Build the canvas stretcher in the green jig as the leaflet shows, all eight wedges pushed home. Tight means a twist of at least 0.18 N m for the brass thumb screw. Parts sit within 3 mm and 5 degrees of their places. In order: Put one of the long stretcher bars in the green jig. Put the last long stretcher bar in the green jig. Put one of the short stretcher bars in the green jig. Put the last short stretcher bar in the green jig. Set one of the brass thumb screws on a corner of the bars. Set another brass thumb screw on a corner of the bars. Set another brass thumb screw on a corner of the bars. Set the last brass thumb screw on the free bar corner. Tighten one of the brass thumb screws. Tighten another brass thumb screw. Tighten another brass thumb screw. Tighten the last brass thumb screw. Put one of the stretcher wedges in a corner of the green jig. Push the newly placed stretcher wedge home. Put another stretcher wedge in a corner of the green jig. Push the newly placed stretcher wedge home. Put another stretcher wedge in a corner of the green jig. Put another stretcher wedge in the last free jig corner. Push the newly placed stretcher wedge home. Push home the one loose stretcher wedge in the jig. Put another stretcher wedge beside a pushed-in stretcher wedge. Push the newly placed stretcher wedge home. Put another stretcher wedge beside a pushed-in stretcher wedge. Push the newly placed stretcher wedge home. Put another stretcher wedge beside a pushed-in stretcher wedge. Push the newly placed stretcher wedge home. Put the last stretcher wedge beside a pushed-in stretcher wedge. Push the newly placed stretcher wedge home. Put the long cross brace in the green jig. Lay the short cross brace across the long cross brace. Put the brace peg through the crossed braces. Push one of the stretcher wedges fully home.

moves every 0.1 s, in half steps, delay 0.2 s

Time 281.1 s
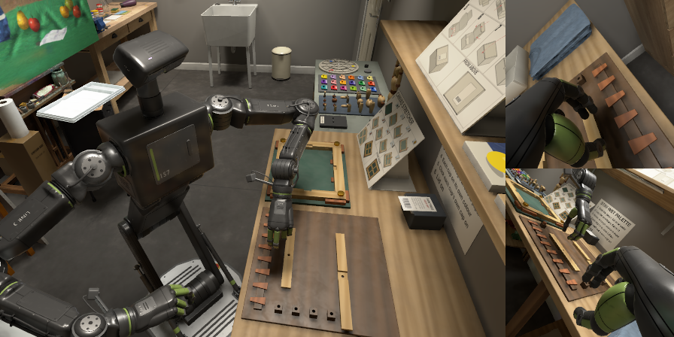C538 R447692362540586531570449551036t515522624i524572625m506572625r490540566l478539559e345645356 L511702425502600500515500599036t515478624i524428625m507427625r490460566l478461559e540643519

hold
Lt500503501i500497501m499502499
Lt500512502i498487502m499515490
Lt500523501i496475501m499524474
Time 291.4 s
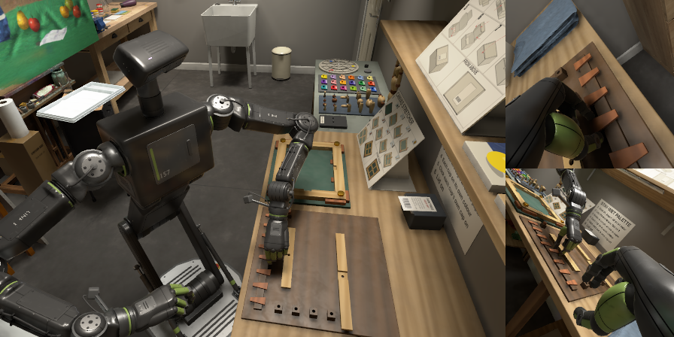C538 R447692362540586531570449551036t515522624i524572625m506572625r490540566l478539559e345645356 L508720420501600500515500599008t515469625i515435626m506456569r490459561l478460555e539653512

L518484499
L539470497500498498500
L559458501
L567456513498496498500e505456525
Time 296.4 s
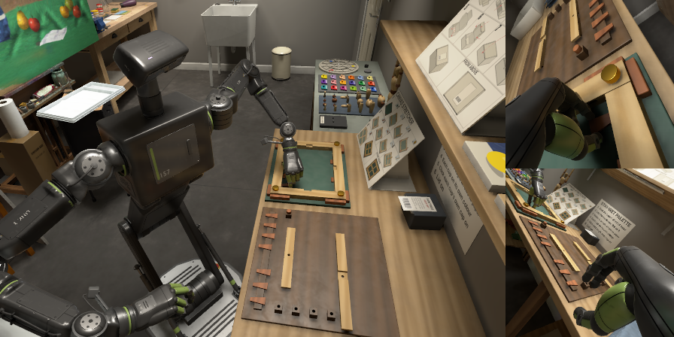C538 R447692362540586531570449551036t515522624i524572625m506572625r490540566l478539559e345645356 L530722515509600498494503600008t514469624i515435626m506456569r490459561l478460555e484626577

L494500501
hold
hold
hold
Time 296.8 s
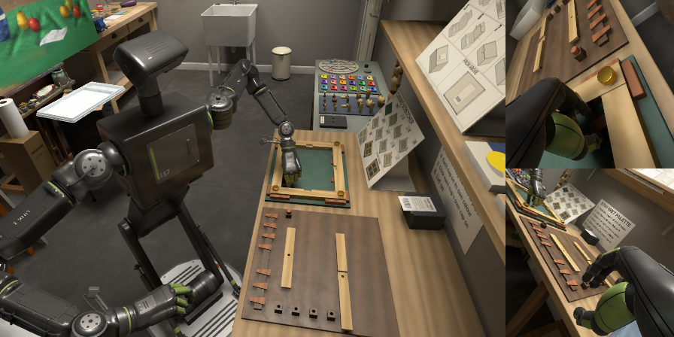C538 R447692362540586531570449551036t515522624i524572625m506572625r490540566l478539559e345645356 L529722515509600498494503600008t514469624i515435626m506456569r490459561l478460555e483626577

Lt501497499i500503499
L500500500t499500500i500501500
Lt500502500i500498500
Lt500505500i500496500
Lt501508500i500494499m500500501r500500501l500500501
Lt502509500m500500502r500500502l500500502
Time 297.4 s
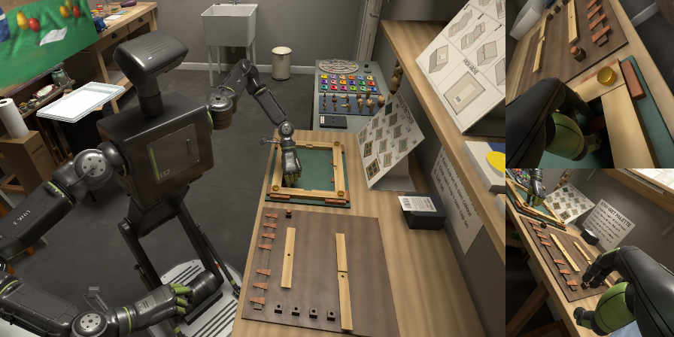C538 R447692362540586531570449551036t515522624i524572625m506572625r490540566l478539559e345645356 L529722515509600498494503600010t513470624i515433626m506456569r490459561l478460555e483626577

Lt502508501i500497500
Lt502507501m500500502r500500502l500500502
L500500500m500500502r500500502
L500500502m500500502r500500502l500500502
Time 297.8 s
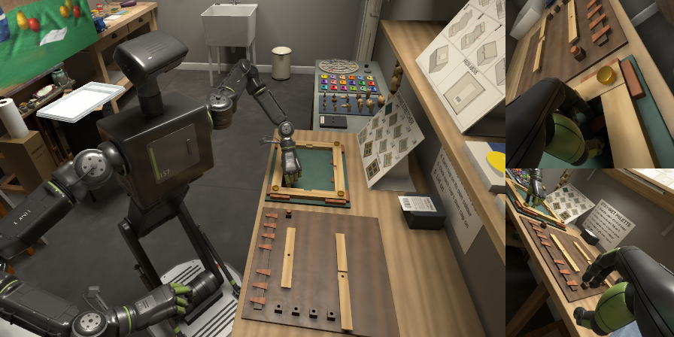C538 R447692362540586531570449551036t515522624i524572625m506572625r490540566l478539559e345645356 L529722516509600498494503600018t515477624i516431625m507456571r490459563l478460557e483626577

L504500503i499497500m500500502r500500502
L508500502m500500502
L515500505501500504500t500503500r500501501l501500501
L524502511504500513500
L523504517505500515500i500501500
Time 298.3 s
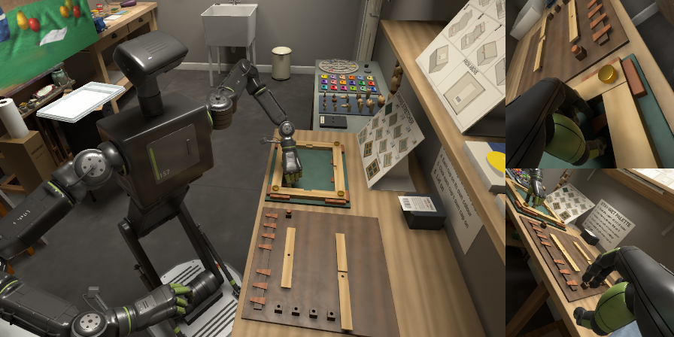C538 R447692362540586531570449551036t515522624i524572625m506572625r490540566l478539559e345645356 L530722516508600498494502600021t517479625i515429625m507457574r490459565l478460559e484626577

L514502523t498500500
L506502523
L501502515t500495499i501506499m500500499r500499499l500500499
Lt500495499i501506499m500500497r500500497l500500497
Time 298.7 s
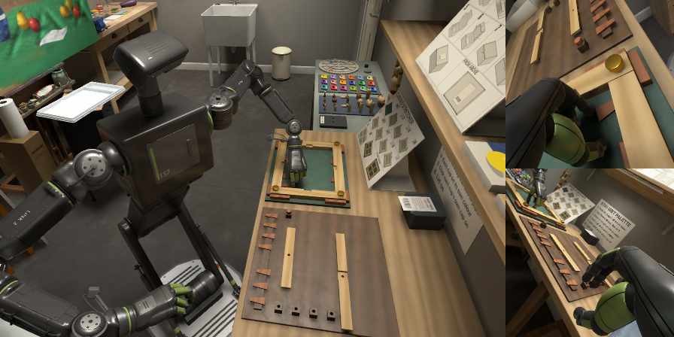C538 R447692362540586531570449551036t515522624i524572625m506572625r490540566l478539559e345645356 L533722520501600500494500600023t515479624i515427626m507457574r490460566l479460559e487627576

hold
Lm500500497r500500497
L498502500m500500497l500500498
L495504495
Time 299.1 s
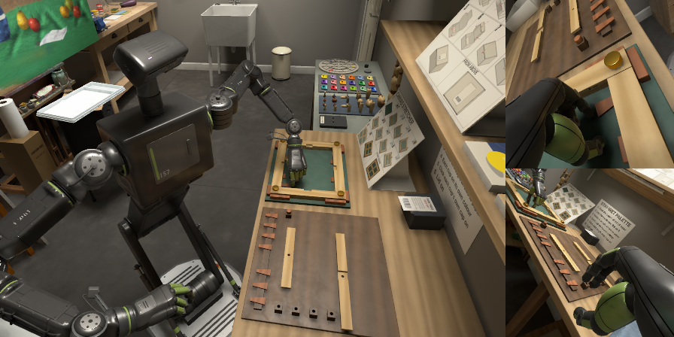C538 R447692362540586531570449551036t515522624i524572625m506572625r490540566l478539559e345645356 L533722521501600500494500600017t515475623i515429625m507456571r490460563l479460557e487627576

L493504495500500498500i500503500r499499499
L490504498t500499500i500502500
L488502498i500502500
L487502495t500498500i501502500
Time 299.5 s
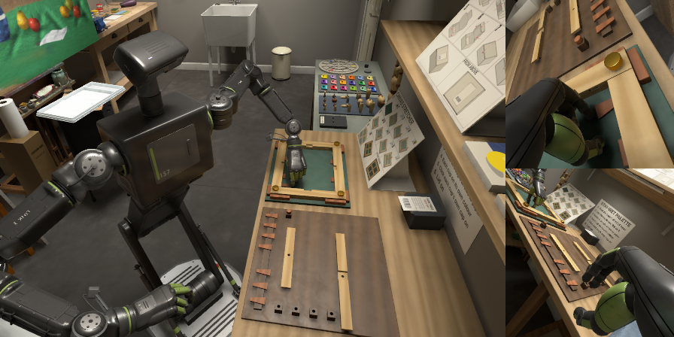C538 R447692362540586531570449551036t515522624i524572625m506572625r490540566l478539559e345645356 L533722520503600500493500600015t515474623i515432625m507457568r490459561l478460555e486627576

L489502494
L489502492
L487500493
L488500498t501500501i500498501m500500501
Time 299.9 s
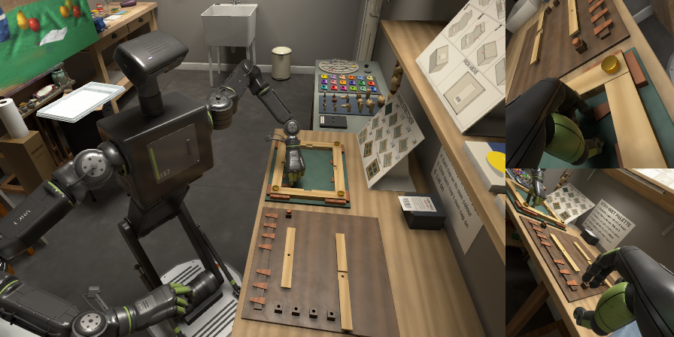C538 R447692362540586531570449551036t515522624i524572625m506572625r490540566l478539559e345645356 L531723519503600500493500600013t515473623i515435624m507457568r490459561l478460555e486626576

L492500498r500500501l501500501
L494500499t500502501i500498501m500500502
Lr500500502l500500502
Li500498500m500500502
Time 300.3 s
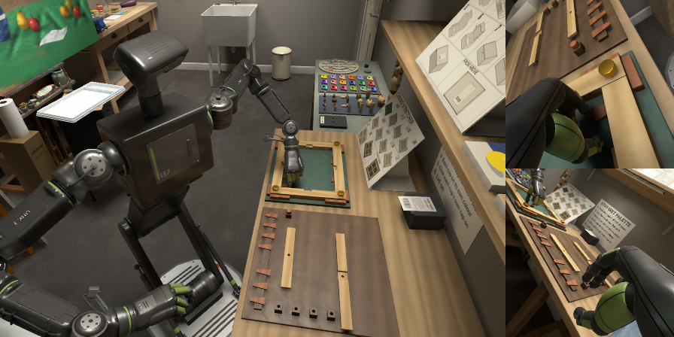C538 R447692362540586531570449551036t515522624i524572625m506572625r490540566l478539559e345645356 L530722519502600500493500600013t515473624i515434625m507457569r490459562l479460556e485626576

hold
Lm499500502r500500501l501500501
hold
L500500498
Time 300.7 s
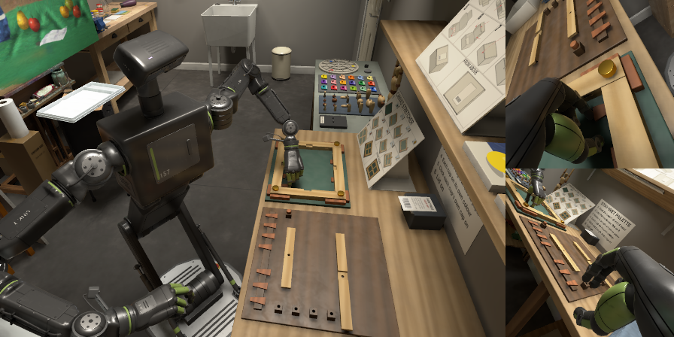C538 R447692362540586531570449551036t515522624i524572625m506572625r490540566l478539559e345645356 L530722519502600500493500600014t514473624i515432625m507457571r490459563l478460557e485626576

L504500499t501502500i500499500
L506492499r500500501
L506480501
L504468499t500502500i500499500m500500502r500500502l500500502
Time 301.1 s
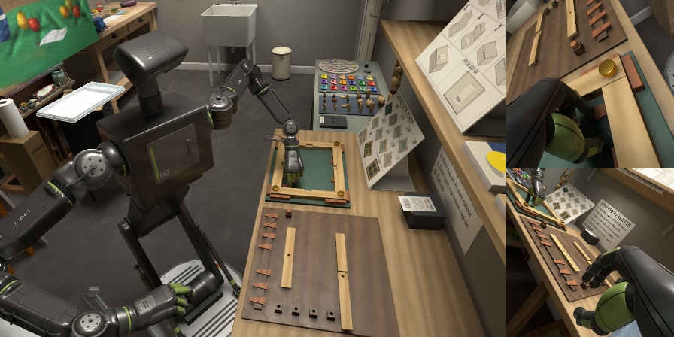C538 R447692362540586531570449551036t515522624i524572625m506572625r490540566l478539559e345645356 L530722519502600500494500600015t515475624i516432625m506457572r490459564l479460558e486626576

L499460494
L494458477500502500500t500501500r500501501
L489462453
L484472424500504500500
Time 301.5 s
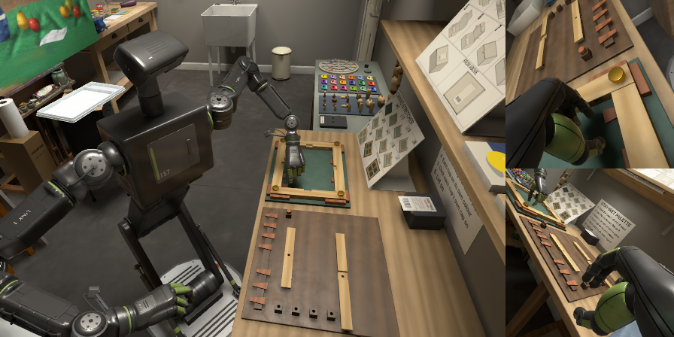C538 R447692362540586531570449551036t515522624i524572625m506572625r490540566l478539559e345645356 L530714517502600500494500600017t515476624i516431625m506457574r490459566l479460560e484622577

L479486400500506500500
L477498386500506500500
L474500381500506502500
L473498377500506502500e593530453
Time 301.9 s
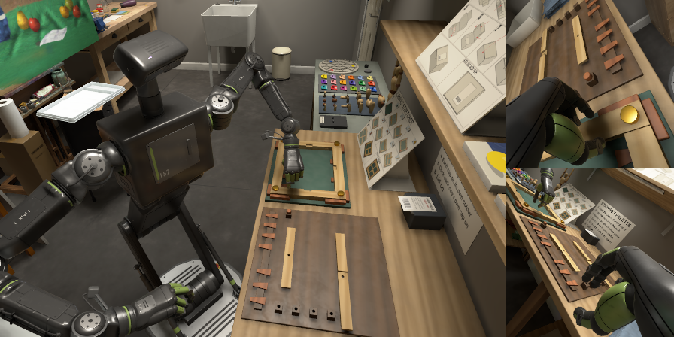C538 R447692362540586531570449551036t515522624i524572625m506572625r490540566l478539559e345645356 L526711497503600501498499600018t515476624i516431625m506457574r490460566l479460560e497618571

L471498374498506500500
L473496375498506500500
L471498376500506500500
L473498377500506500500
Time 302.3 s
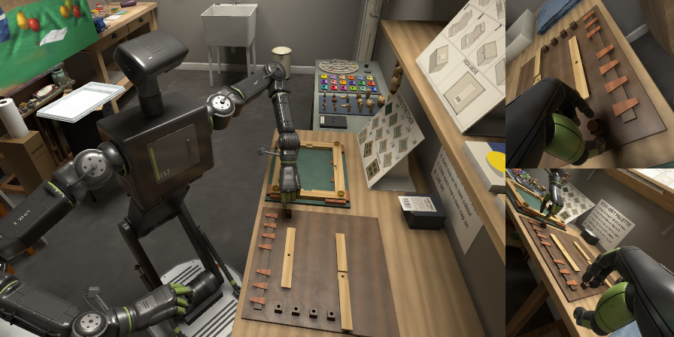C538 R447692362540586531570449551036t515522624i524572625m506572625r490540566l478539559e345645356 L521711470502600501503499600018t515476624i516431625m506457574r490460566l479460560e517627559

L473498375498508500500
L473498375498508500500
L471498376498506500500
L471498378498506500500e543542372
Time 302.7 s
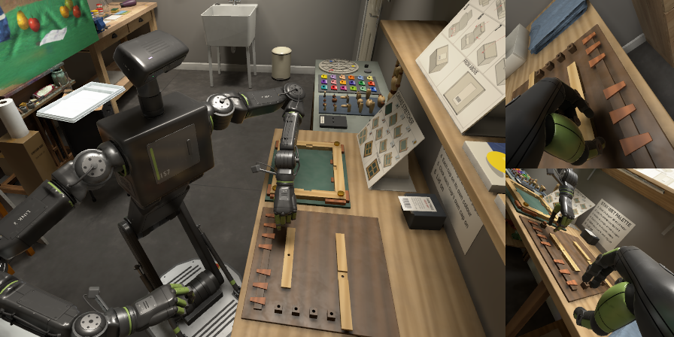C538 R447692362540586531570449551036t515522624i524572625m506572625r490540566l478539559e345645356 L515711443502600500509499600018t515476624i516431625m506457574r490460566l479460560e533641537

L471498384500506500500
L475502397500506498500
L478510416498504500500
L485520440498502500500
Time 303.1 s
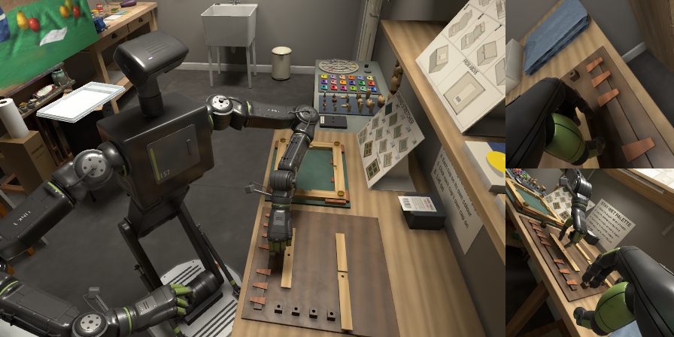C538 R447692362540586531570449551036t515522624i524572625m506572625r490540566l478539559e345645356 L509711417502600501513499599018t515476624i516431625m506457574r490460566l479460560e540649510

L492530468498502500500
L496530489
hold
hold
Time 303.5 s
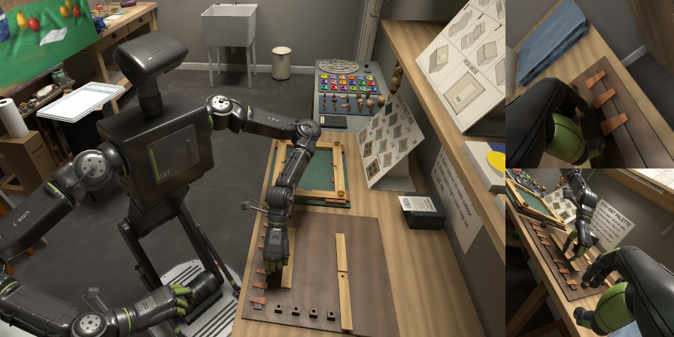C538 R447692362540586531570449551036t515522624i524572625m506572625r490540566l478539559e345645356 L507717408502600500515500599018t515476624i516431625m506457574r490460566l479460560e539654500

hold
L500498502
hold
hold
L499498504
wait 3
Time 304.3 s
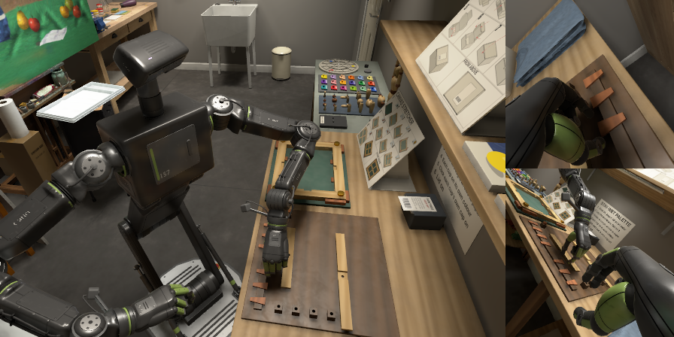C538 R447692362540586531570449551036t515522624i524572625m506572625r490540566l478539559e345645356 L507718408502600500515500599018t515476624i516431625m506457574r490460566l479460560e539655501

L500512502500504500500
L500524502500506500500
L498522502
L498514502
L498508502
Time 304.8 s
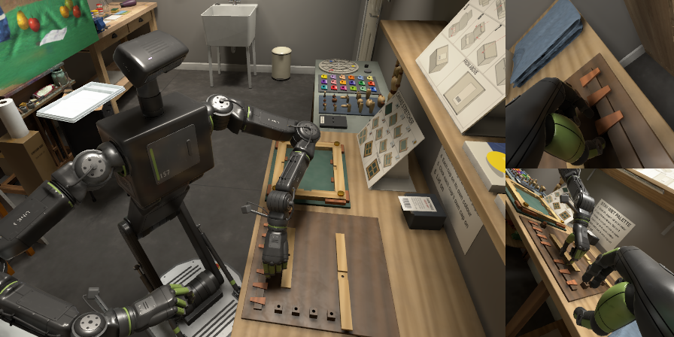C538 R447692362540586531570449551036t515522624i524572625m506572625r490540566l478539559e345645356 L507721408502600500517500599018t515476624i516431625m506457574r490460566l479460560e539656500

hold
hold
hold
Lt500495500i499503500
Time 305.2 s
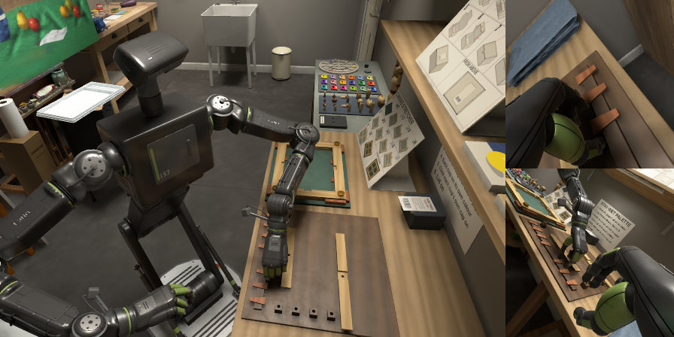C538 R447692362540586531570449551036t515522624i524572625m506572625r490540566l478539559e345645356 L507723408502600500517500599018t515476624i516431625m506457574r490460566l479460560e539657500

hold
Lt500495500i500503500
Lt500496500i500504500
Lt500496500
Lt500496500i500504500
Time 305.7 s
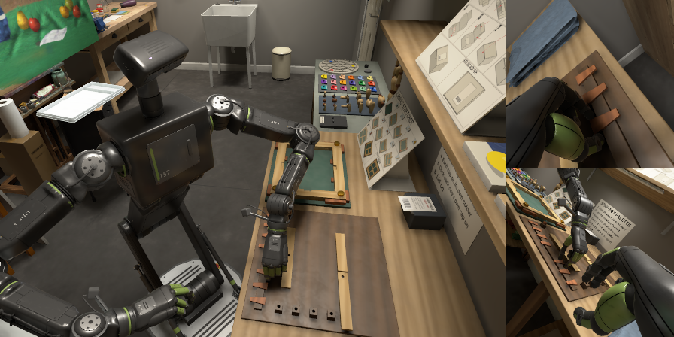C538 R447692362540586531570449551036t515522624i524572625m506572625r490540566l478539559e345645356 L507723408502600500517500599011t515471624i515433625m506457574r490460566l479460560e539657500

Lt500498499i500502499l500500499
Lt500497499i500503499m500500498r500499498l500500498
Lt500495499i500505499m500500497r500500497l500500497
Lm500500497r500500497
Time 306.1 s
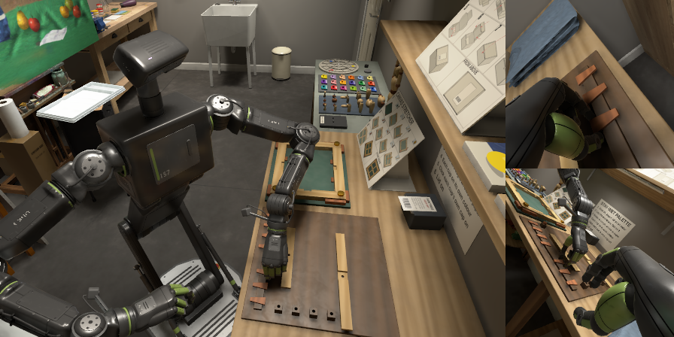C538 R447692362540586531570449551036t515522624i524572625m506572625r490540566l478539559e345645356 L507723408502600500517500599009t515470624i515434625m506457574r490460566l478460559e539657500

Li501505499m500500497r500500497l501500498
hold
hold
Lm500500498r500499499l500500499
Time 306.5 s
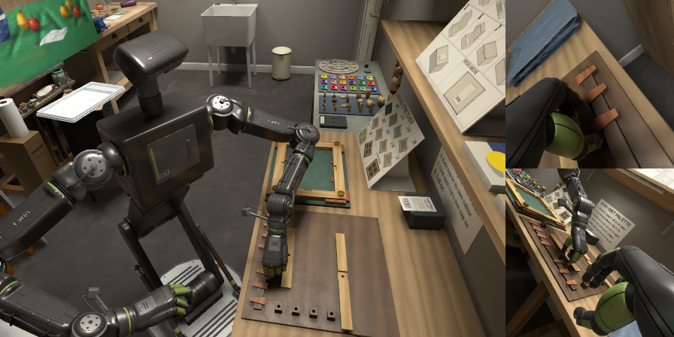C538 R447692362540586531570449551036t515522624i524572625m506572625r490540566l478539559e345645356 L507723408502600500517500599009t515469625i515435625m506457570r490460562l479460556e539657500

L499496504
L499492504
L500488502
L498486502
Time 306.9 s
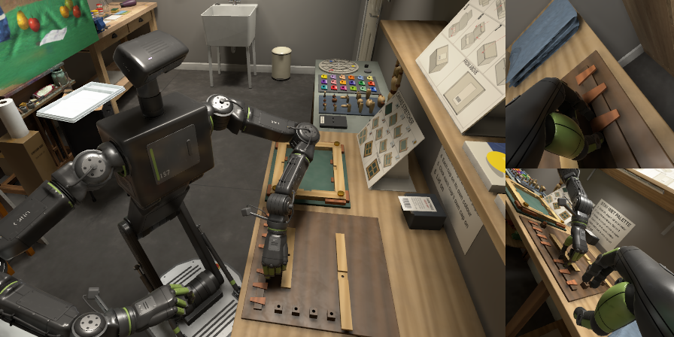C538 R447692362540586531570449551036t515522624i524572625m506572625r490540566l478539559e345645356 L507722408502600500517500599009t515470625i515435625m506457568r490459561l479460555e539657500

L498488502
hold
hold
L502498502
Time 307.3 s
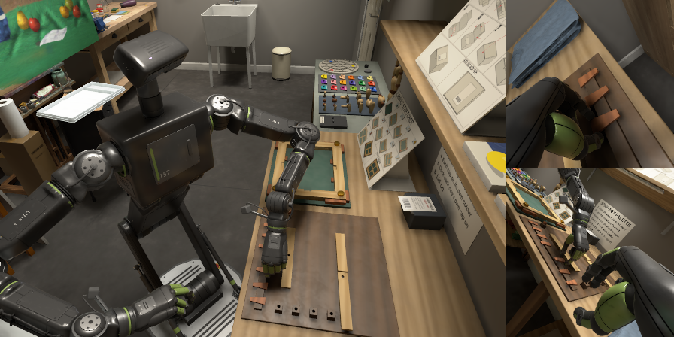C538 R447692362540586531570449551036t515522624i524572625m506572625r490540566l478539559e345645356 L507720408502600500517500599009t515470625i515435625m506457568r490459561l479460555e539656500

hold
L510490500500496500500
L529478497500490500500
L549464499500478500500e508476512
L564454504500462500500e507476518
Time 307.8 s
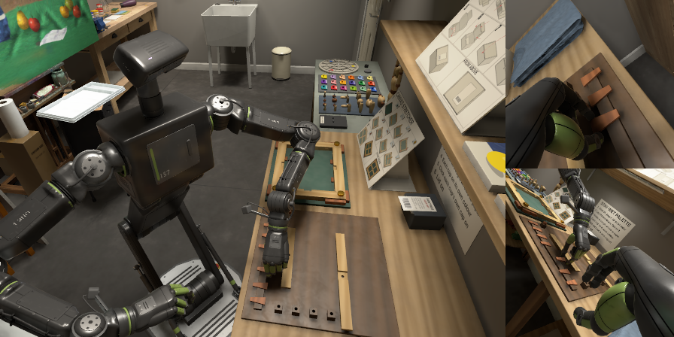C538 R447692362540586531570449551036t515522624i524572625m506572625r490540566l478539559e345645356 L509718407502600500514500599009t515470625i515435625m506457568r490459561l479460555e539655501

L564460527500450500500e503484537
L558474558500442502500e496492560
L548488581502438502500e491498569
L539496585502438500500e489496565
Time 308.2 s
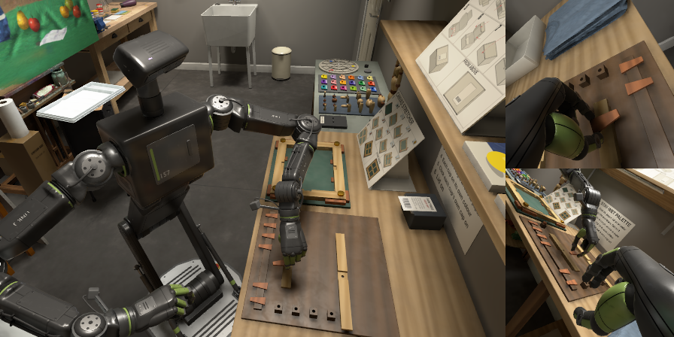C538 R447692362540586531570449551036t515522624i524572625m506572625r490540566l478539559e345645356 L523711413501600500479500598009t515470625i515435625m506457568r490459561l479460555e540651509

L535498582502438500500
L533500580502436500500
L532500577502436500500
L530500575502438500500
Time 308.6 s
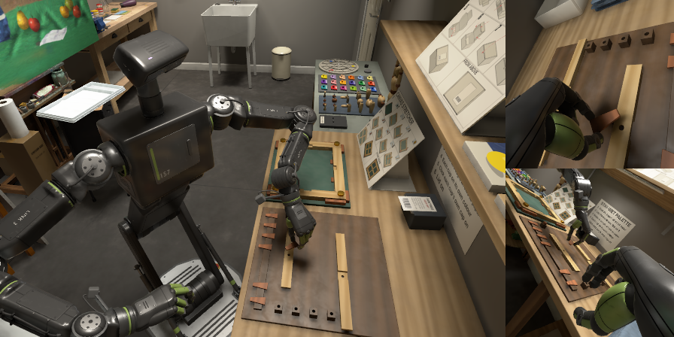C538 R447692362540586531570449551036t515522624i524572625m506572625r490540566l478539559e345645356 L531710431500600501436499577009t515470625i515435625m506457568r490459561l479460555e537650523

L530498575502438500500
L530498575504438501500
L530500575504438501500
L531500573504438501500
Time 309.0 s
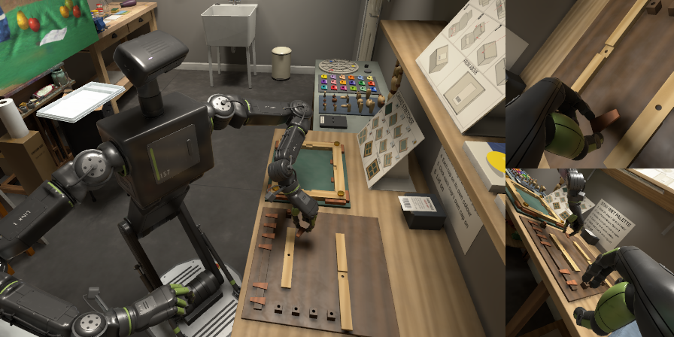C538 R447692362540586531570449551036t515522624i524572625m506572625r490540566l478539559e345645356 L538710448499600501408498540009t515470625i515435625m506457568r490459561l479460555e535649530

L531500573502438500500e495486517
L531498573502438500500
L530498575504438501500
L532498576504436501500
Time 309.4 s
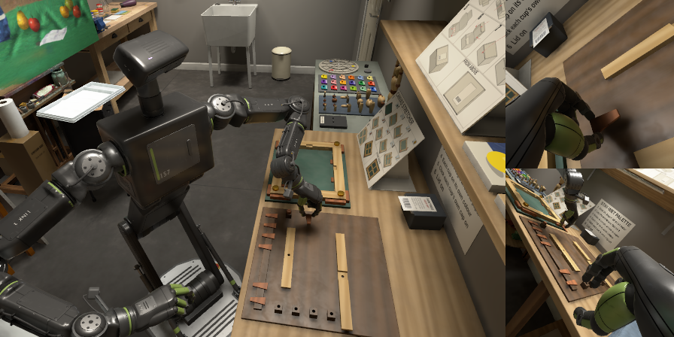C538 R447692362540586531570449551036t515522624i524572625m506572625r490540566l478539559e345645356 L544710463498600502400498494009t515470625i515435625m506457568r490459561l479460555e533646535

L532500577504438501500
L533500580504438501500t501495498i500504499
L535498582504438501500
L535498582504438501500
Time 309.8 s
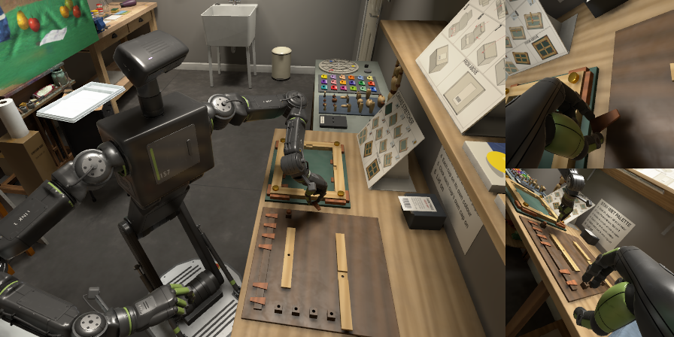C538 R447692362540586531570449551036t515522624i524572625m506572625r490540566l478539559e345645356 L552710480496600502414498449009t515469625i515435625m506457568r490459561l479460555e531643540

L536498586504438501500
L539498591504438499500
L536506588504444499500
L530520575504452501500
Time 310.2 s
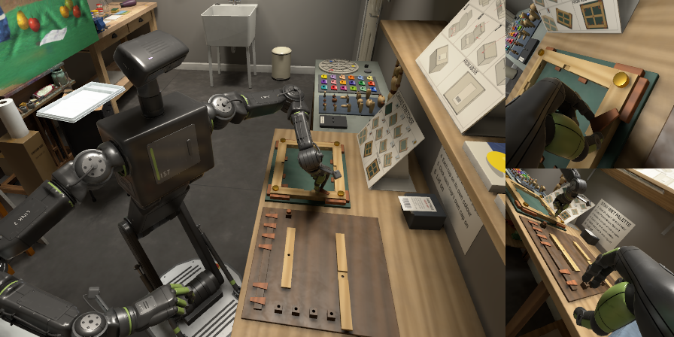C538 R447692362540586531570449551036t515522624i524572625m506572625r490540566l478539559e345645356 L560710499495600502447499415008t515469624i515435625m506457568r490459561l479460555e528639546

L522532553502466500500
L509540526
L500536508
L500522502
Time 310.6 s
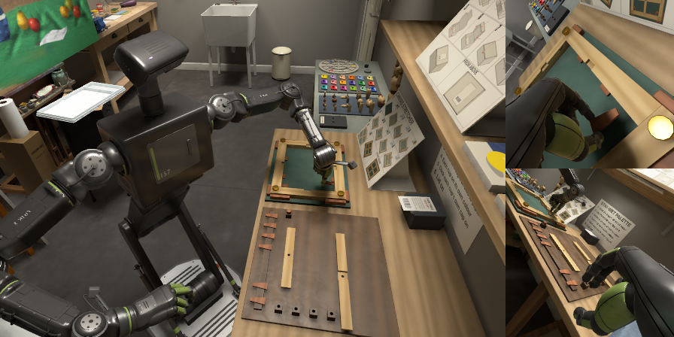C538 R447692362540586531570449551036t515522624i524572625m506572625r490540566l478539559e345645356 L565717511494600502470500405008t515469624i515435625m506457568r490459561l479460555e528639547

L498510500
hold
hold
hold
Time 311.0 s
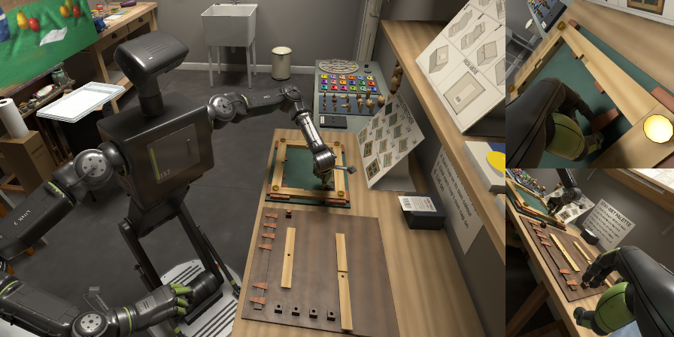C538 R447692362540586531570449551036t515522624i524572625m506572625r490540566l478539559e345645356 L565720511494600502469500405008t515469624i515435625m506457568r490459561l479460555e528640546

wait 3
L498498500
hold
hold
L498502498
L499506494500502498500
L501506496
L502504498500502500500
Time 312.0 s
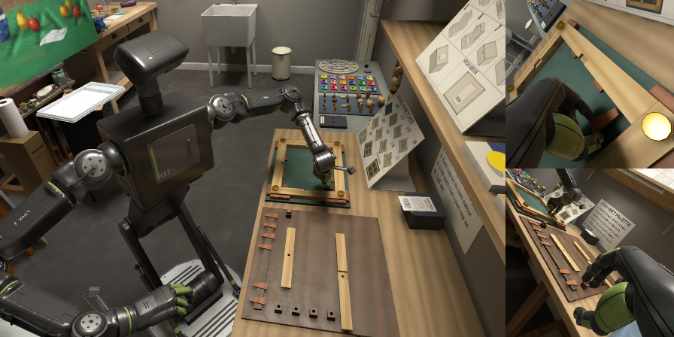C538 R447692362540586531570449551036t515522624i524572625m506572625r490540566l478539559e345645356 L565721510494600502469500405008t515469624i515435625m506457568r490459561l479460555e528641545

hold
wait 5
L498496502
hold
hold
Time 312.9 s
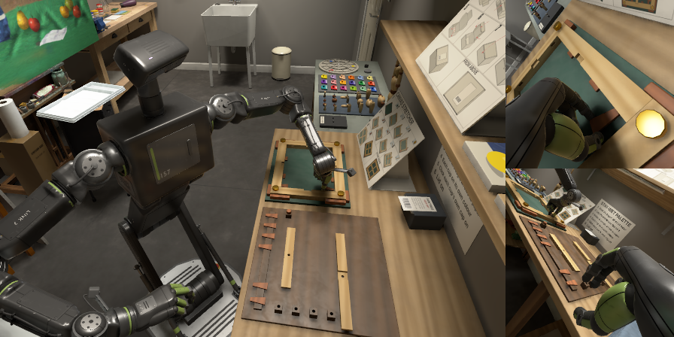C538 R447692362540586531570449551036t515522624i524572625m506572625r490540566l478539559e345645356 L565722510494600502468500405008t515469624i515435625m506457568r490459561l479460555e528642545

L500498502t500496499i501505499
hold
hold
hold
hold
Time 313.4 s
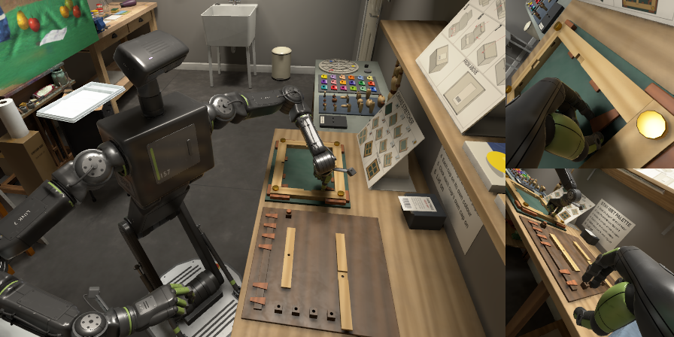C538 R447692362540586531570449551036t515522624i524572625m506572625r490540566l478539559e345645356 L565722510494600502468500405009t515469624i516435625m506457568r490459561l479460555e528641545

hold
L500498500
L502498500
L504498499
L506498499
L506498499
